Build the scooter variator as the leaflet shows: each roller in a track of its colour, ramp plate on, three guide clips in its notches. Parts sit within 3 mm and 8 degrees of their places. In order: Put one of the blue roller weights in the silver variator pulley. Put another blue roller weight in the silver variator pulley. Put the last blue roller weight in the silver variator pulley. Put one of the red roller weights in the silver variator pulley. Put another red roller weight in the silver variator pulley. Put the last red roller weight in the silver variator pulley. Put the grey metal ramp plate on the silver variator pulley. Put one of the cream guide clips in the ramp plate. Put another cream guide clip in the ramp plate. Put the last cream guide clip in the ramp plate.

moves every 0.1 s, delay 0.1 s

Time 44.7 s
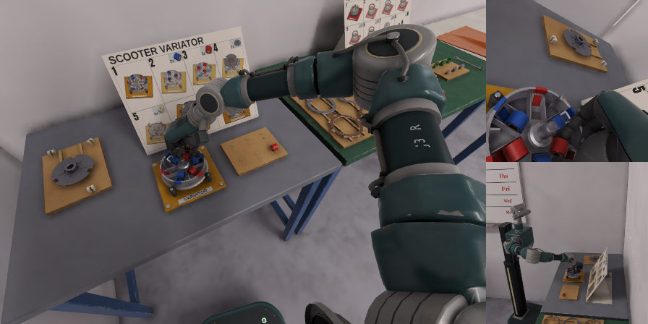C553 R460624350498600500400498507013t515527625i515567626m506543569r490541561l479539556e557546326

R515468501504497501500m500500502
R529471503507494501500i500502500m500500502r500500502
R543481505511491502500m500501502r500501501e546499485
R552493505513489502500r500501501e552507481
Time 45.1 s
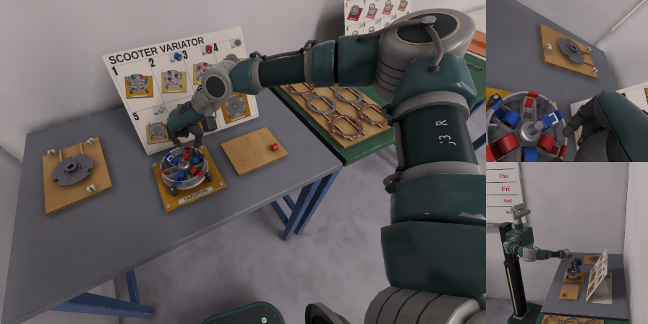C553 R466613351497600505400496503016t515525625i515569626m506542572r490539565l478539559e565541324

R555497506514488502500m500501501e554513477
R555500507514488502500m500501501e552518474
R555502507514488502500e547518472
R554505506514488502500
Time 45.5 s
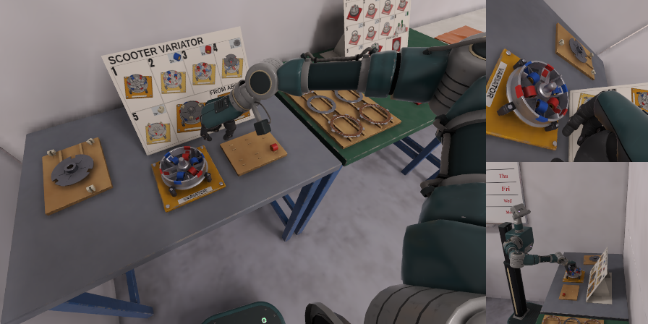C553 R487611355491597523401494486017t515524625i515570626m506543574r490540566l478539559e586545315

R554508506514488502500
R554511507514488502500
R554513507514488502500
R552516507513488502500e525515470
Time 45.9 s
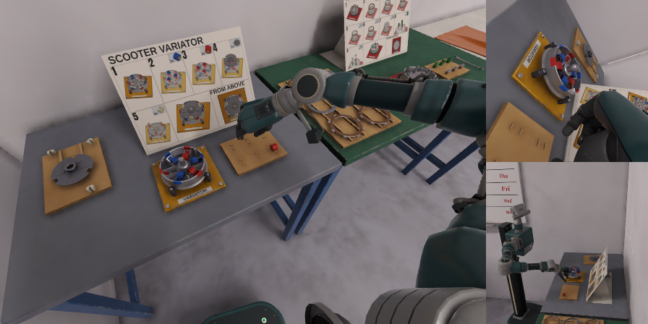C553 R509614359482590540405495468017t515524625i515570626m506544574r490540566l478539559e603553302

R548519507512489502500e518511476
R536521505510492501500
R519522502506495500500
R506517500
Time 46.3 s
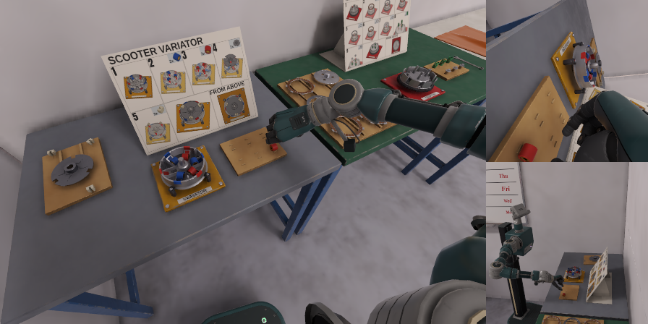C553 R528621362472582550411498454017t515524625i515570626m506544574r490540566l478539559e611558291

hold
hold
hold
hold
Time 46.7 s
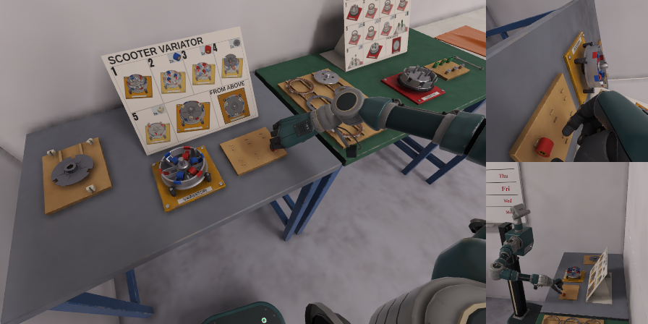C553 R530625362472581552412499453017t515524625i515570626m506544574r490540566l478539559e611560291

R498508500500501500500
R496516502500502500500t500504500i499496500
R495519504500502500500t501506500i500494500
R495515505t500506500i500494500
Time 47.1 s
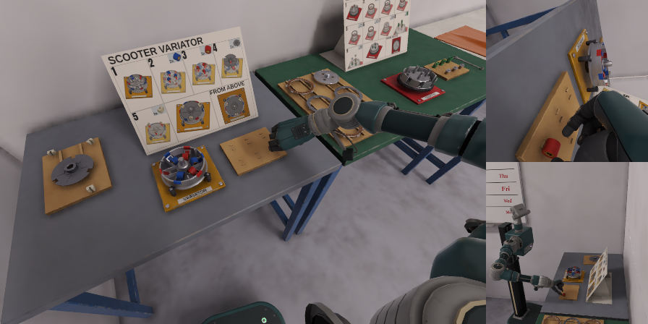C553 R529630363473581552411499454014t515526625i515568626m506544574r490540566l478539559e610561292

R497509503t500505500i501494500
Rt500502499i500496499
Rt500508498i501490497m500500498r500500498l501500499
Rm500500497r500500497l501500497
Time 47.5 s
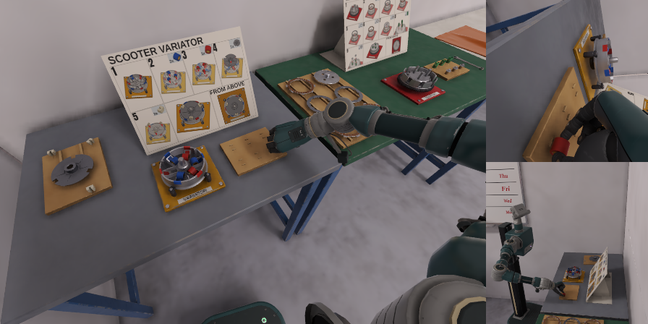C553 R528633364473581552411499455007t515531624i515562625m506544574r490540566l478539559e609562294

R499499499t501511497i502490497m500500497r500500497
R499493499t502512497i502489497m500500497r500500497l501500497
R499483499t501511497m500500497r500500497
R495471498499503500500t501510497i501490497m500500497r500500497l500500498
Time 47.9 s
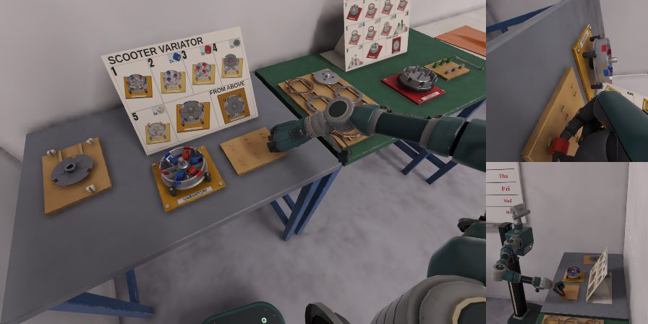C553 R528631364473581552411499455005t515532624i516560625m506544570r490540562l479539556e609562294

R488461495498506501500t501508498i501492498m500500497r500500497l500500498e504484497
R479462492496511501500t501507498i501493498m500500497l500501498e501484499
R472470490494515502500t501505498i501494498m500500497r500501498e499487503
R468481489492517502500t500504499i500495499l500501499e494489507
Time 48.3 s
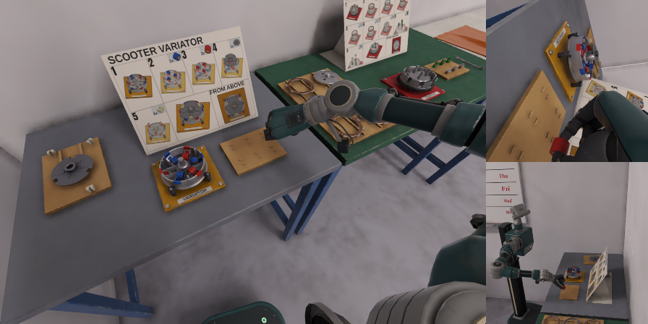C553 R523618363478583552407497465005t515532624i516561626m507544566r490540559l479540553e610557293

R466487488491518503500i500496499r499502500l500501500e491486511
R466489488492518503500t500507498i500495498m500500501
R466490487492519503500t501506498i501495498
R466490487492519503500t501505499
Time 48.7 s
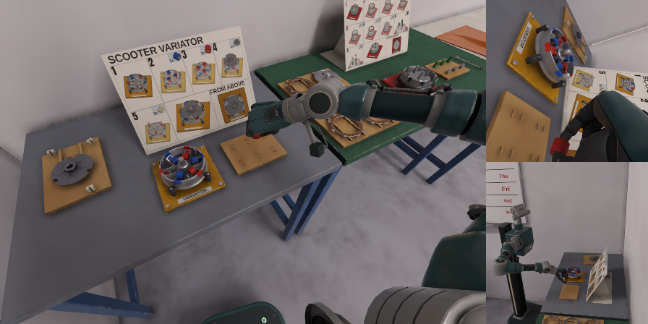C553 R510612359487588546401491489006t515532624i515561625m507544566r490542559l478541553e607551297

R465491487491519503500t500507498i501493498
R466493488492518503500t501511497i502490497m500500499r500500499l500500499
R466494489492519503500i502489497m500501498r500501498
R466495489492519504500m500501497l500501498
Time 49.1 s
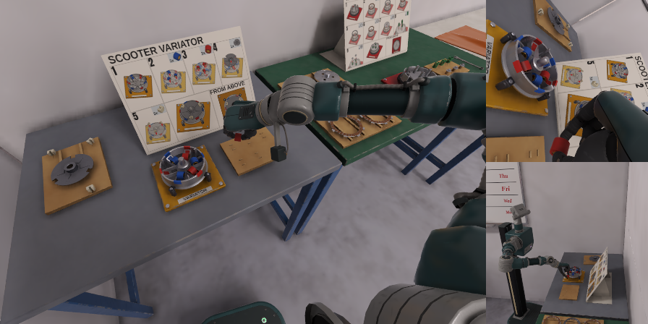C553 R497610354495592538402488516005t515532624i516561625m507544566r490542558l478541553e599546305

R466495489492519504500
R467496488492519503500t501509498i501491497r500501499
R467497488492519502500e468500522
R466498488492519503500t501508498i501492497e465500521
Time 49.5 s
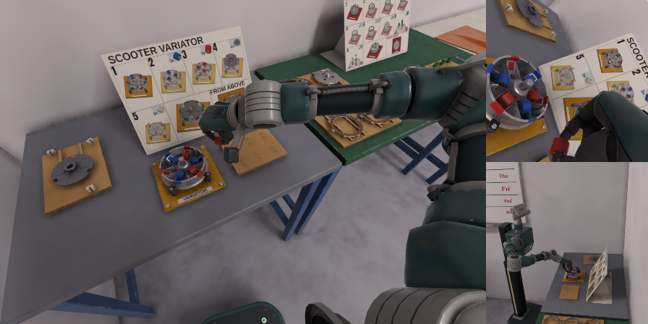C553 R484608349500596528411487543006t515532624i516560625m507545563r490543556l478542551e588548314

R466499489492519503500t501507498i501493498
R467501489492518503500i501494498
R467500489492518502500r500499500
R468501489492518502500l501500501
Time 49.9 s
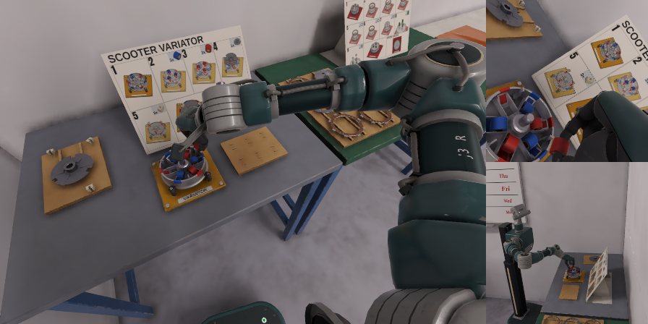C553 R471608345502599516425490566006t515532624i516561625m507545563r490543556l478542551e573548322

R467501489492519502500t501508498i501492498
R468504489492519503500t501509498i501491498e458502510
R468506489493518503500i501491497r500501499l500500499
R474510491494514502500t501508498
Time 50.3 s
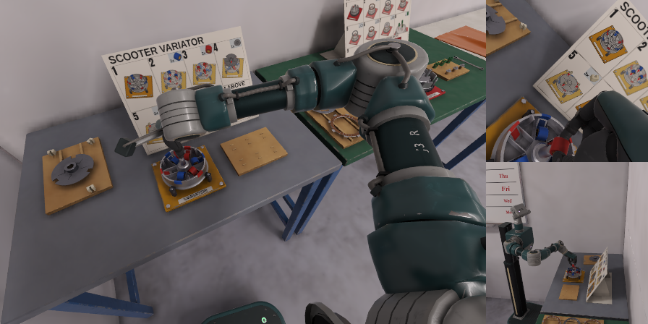C553 R459611341501600504445497584006t515532624i516561626m507545563r490542556l478542552e556552327

R483518493496509501500t501506498i501493498
R493516497i500494498r500500501l500500501
R498510498m500500501
R500502499t501507498i501493498
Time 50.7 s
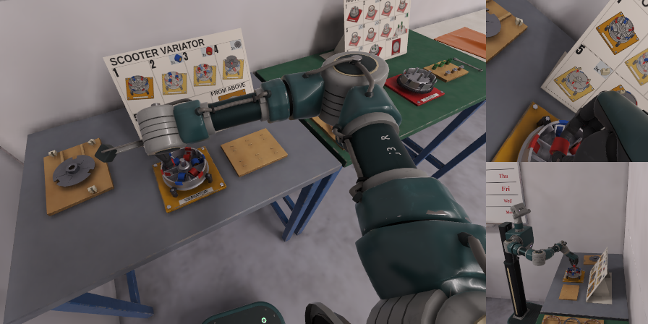C553 R453617339500600499455501589006t515532624i516561625m507545563r490543556l478542551e546556328

Rt501509498i501491498
Rt501510497m500500499r500500499
R499500499i502490497l501500499
R499506499501500501500t500508498i501491497
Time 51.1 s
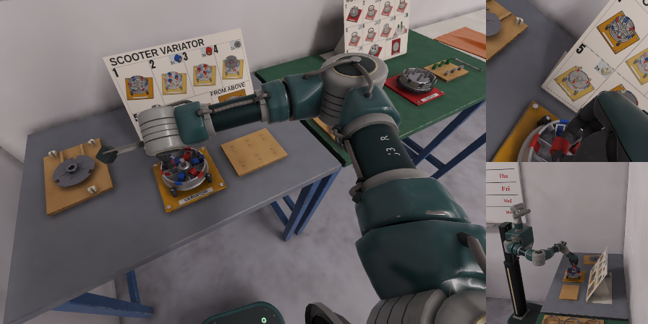C553 R453617339500600500455500589005t516533624i515561626m507545563r490543557l478542552e546556328

R499512499502500501500t500506499i501492498
R499517498t500505499i500494498m500500501l500500501
R499517498501499500500t501504499i501495499r500500501
R499515498t500502499i500498499m500500501r500500501l500499500
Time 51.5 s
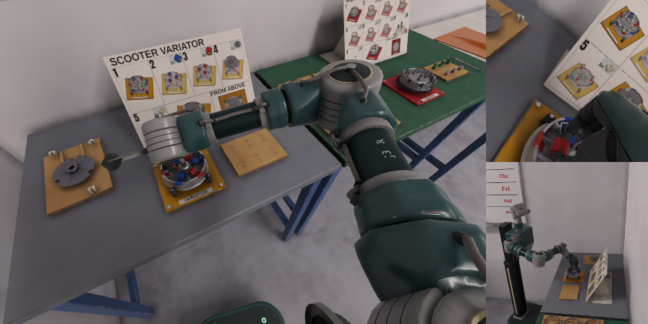C553 R453622339499600501455499589006t515532624i515561626m507545563r490543556l478542551e546559328

R500510499t500500499i500501500m500500499r500500499l500500499
R500505499t500499500i500501500m500500499r500500499
Rt500498500i500502500
Rt500498500i500502500
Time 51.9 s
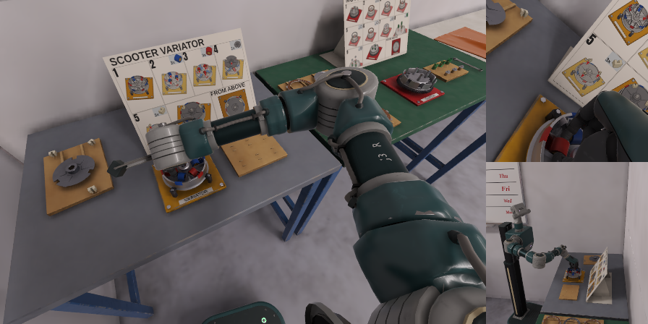C553 R453626339499600501454498589008t515530624i515562626m507545563r490543556l478542551e546562328

Rt500497500i499503500
Ri500503500m500499504r500500503l500500501
Rr500499504l501498505
Rm499499508r500498507l501498504
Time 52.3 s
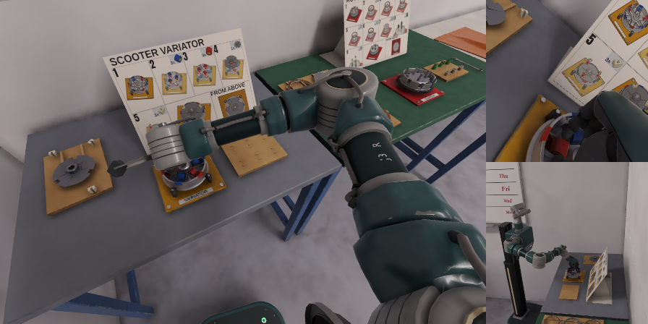C553 R453626339499600501454498589012t515528624i515566626m507544565r490543558l478542551e546562328

Rl501498505
R499496499m500501504r499500503l500499504
R499490499m500500502r500500502l500500504
R499480499m500500502r500500502l500500502e503486501
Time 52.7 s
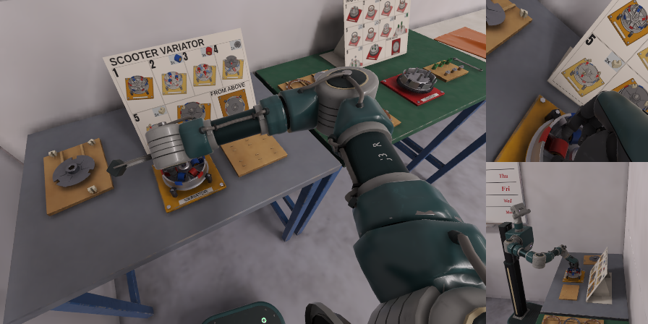C553 R453625339499600501454498589013t515527624i516567626m506544571r490541564l478539558e546562328

R500472499m500500502
R499470499m500500502r500499501
R499476498
R499485498
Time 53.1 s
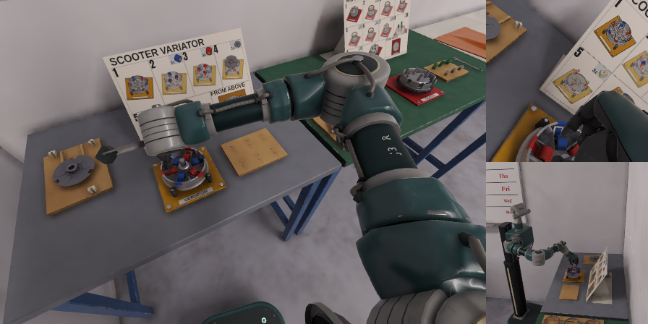C553 R453615339499600502454498589013t515527624i516567626m506543574r490540566l478539559e547556328

hold
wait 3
Ri499500500
Rt500495501i500506501m500500504
Rt500484503i500518502m499504521
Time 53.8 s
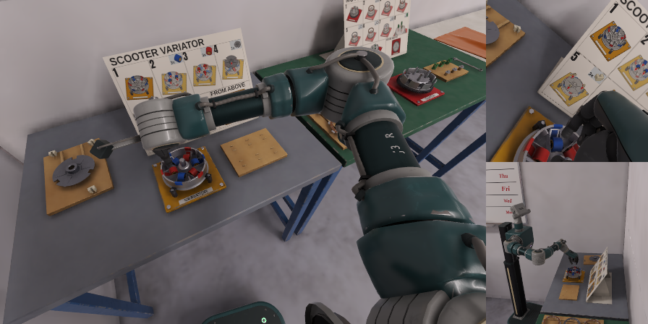C553 R453612339499600501454498589013t515527624i515567626m506543574r490540566l478539559e547554328

Rt500474501i503529500m497525542
Rt500468498i506530498m497551544
Rt500476496i507518497m500556526
Ri506510498m503533507
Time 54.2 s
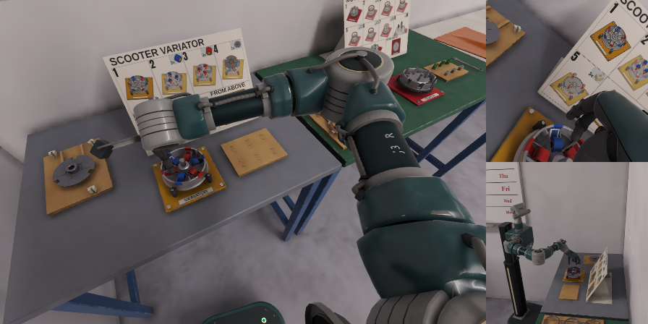C553 R453612339499600501454498589079t515496625i520600626m503580624r490540566l478539559e547554328

Ri503504499m503516500
hold
hold
hold
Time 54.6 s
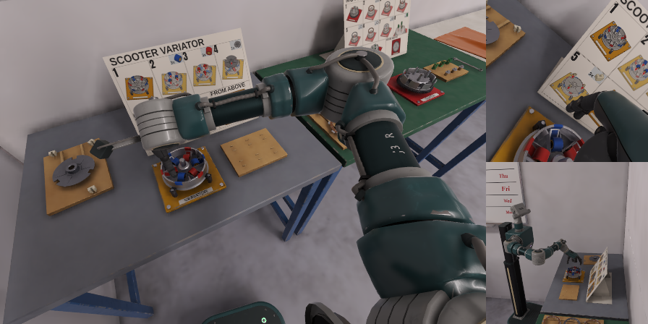C553 R453612339499600501454498589096t515488623i524606624m506606626r490540566l478539559e547554328

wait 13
B502504504
B506514514
B512529529
B517544543
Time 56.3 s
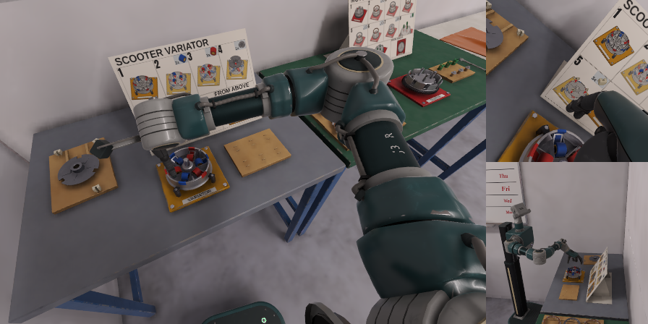C553 R452612339499600502454498589096t515488623i524606624m506606626r490540566l478539559e547554328

B520553552
B520554553
B519549548
B515538538
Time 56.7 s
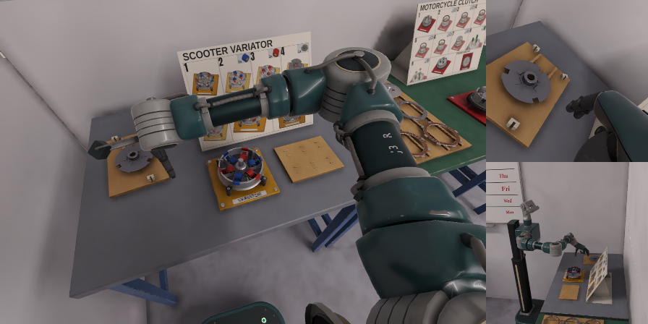C553 R452613338500600501454499589096t515488623i524606624m506606626r490540566l478539559e551554327

B509524524
hold
hold
hold
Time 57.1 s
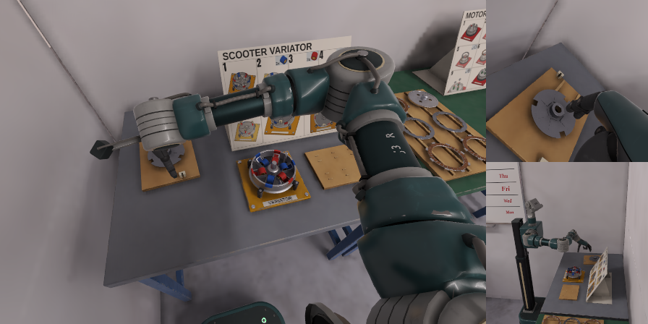C553 R454612338500600502454498589096t515488623i524606624m506606626r490540566l478539559e548554328

hold
R497501500500500500500
hold
hold
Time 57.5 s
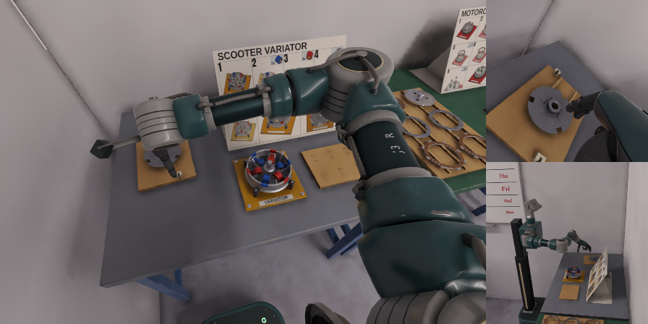C553 R453612339499600502454498589096t515488623i524606624m506606626r490540566l478539559e547554328

hold
hold
hold
hold
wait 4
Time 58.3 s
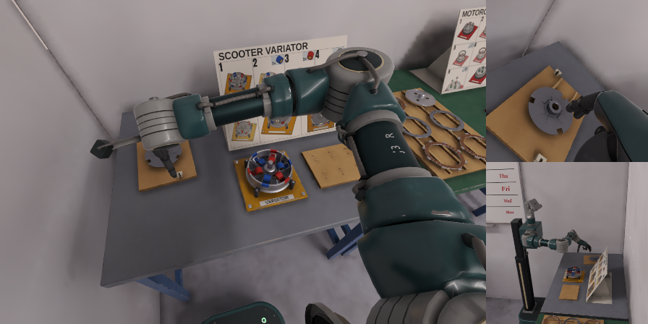C553 R453612339499600502454498589096t515488623i524606624m506606626r490540566l478539559e547554328

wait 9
R496497503500503500500t500510501i500492501m500496499
R493495508500507500500t500516501i500487501m500490499
R488497515500512500500t500517501i500486500m500489499
R486502521500515500500t500514500i500488500m500488500
R484506523499517500500t500513500i500487500m500487500
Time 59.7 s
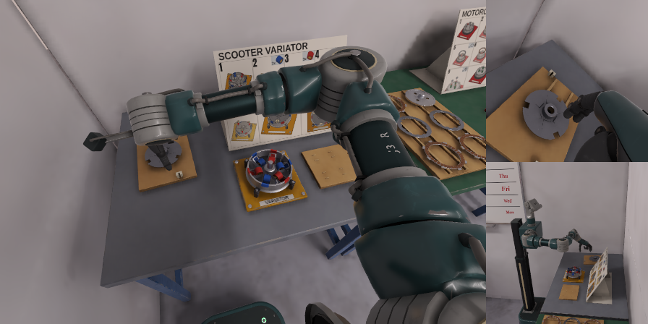C553 R450611342499600501462498593077t515503624i524593625m506597625r490540566l478539559e543554329

R484508523499517500500t500511500i500487500m500487500
R484510523500517500500t500504500i500495500m500488500e469504498
R484513523500517500500t500502500i500496500m500495500
R485517522500517500500t500502500m500496500
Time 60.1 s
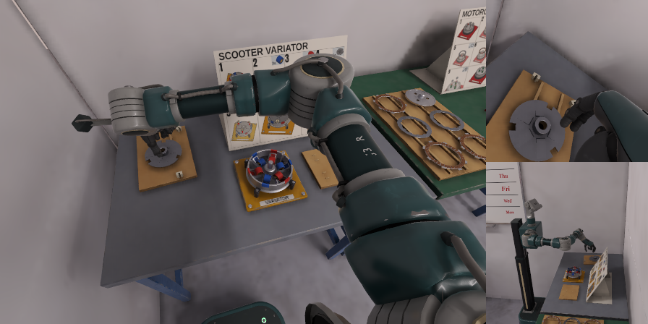C553 R444614352499600500485500599049t515516624i524578625m506580625r490540566l478539559e532556328

R487522519500515500500t500504500i500497500m500499500
R492522512501509500500t500500501i500499500m500499500
R496519505501504500500t500504500i500498500m500498500
R499510501t500499500i500501500m500499500
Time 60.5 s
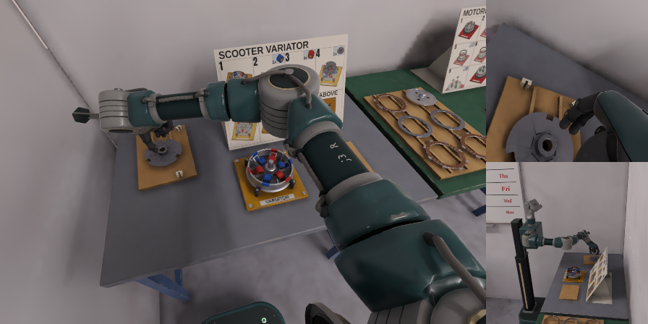C553 R439622360500600499505501600044t515518624i524576625m506577625r490540566l478539559e521561326

R500504499i500501500
Ri500501500
hold
hold
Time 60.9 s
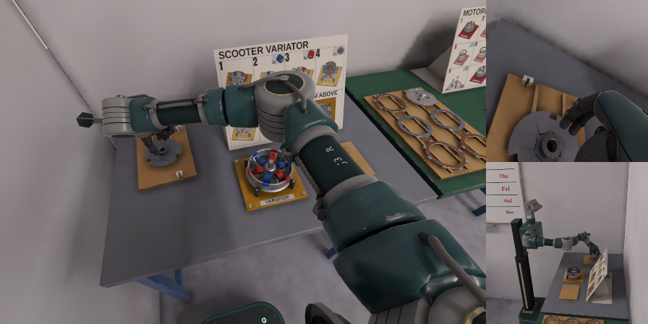C553 R439625360499600500506500600044t515517624i524576625m506576625r490540566l478539559e520562326

hold
hold
R500499498
hold
hold
R500500499
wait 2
R499505500
R498510501
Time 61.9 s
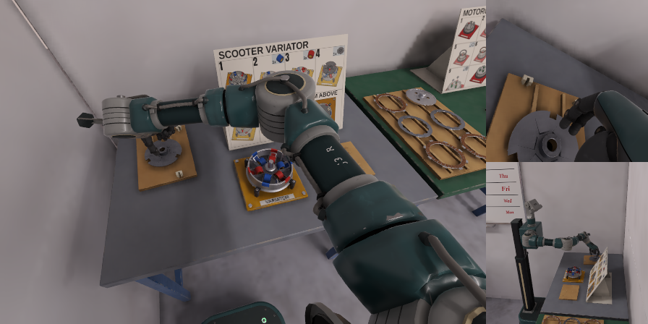C553 R439625360499600500506500600044t515517624i524576625m506576625r490540566l478539559e521562326

R498515502500501499500
R498515502t500503500i500497500m500498500
R499514500t500508500i500492500m500492500
R500510499t500512500i500488500m500489500
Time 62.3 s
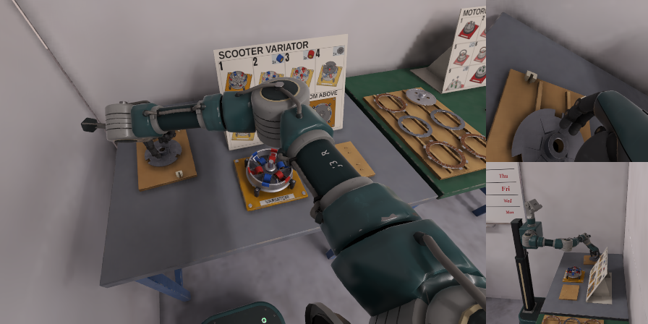C553 R439630361500600500506500600043t515518624i524576625m506576625r490540566l478539559e519566325

R500506499t500508500i500492500m500492500
Rt501505499i500498499m500499499
Rt502514496i499495498m500496498r500500498l501500498
Rt503524491i498490496m500491496r500500497
